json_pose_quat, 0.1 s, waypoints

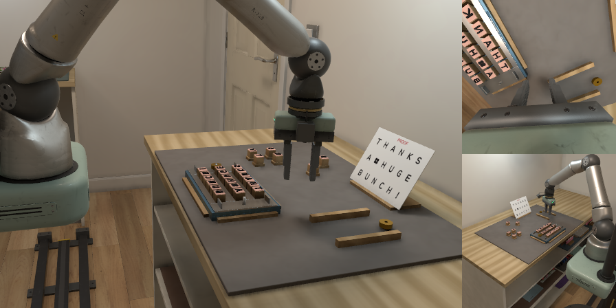R 539 -206 95, 0 0 -100, 93 -36 0, 39. Base. Camera 138 -979 411, 30 90 -31, 95 -31 3
{"arm": {"position": [0.539, -0.206, 0.095], "rotation": [0.001, -0.825, -0.565, 0.000], "gripper": 0.039}, "base": [0.000, 0.000, 0.000]}

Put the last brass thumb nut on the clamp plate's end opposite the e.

{"arm": {"position": [0.619, -0.263, 0.075], "rotation": [0.001, -0.817, -0.576, 0.000]}}
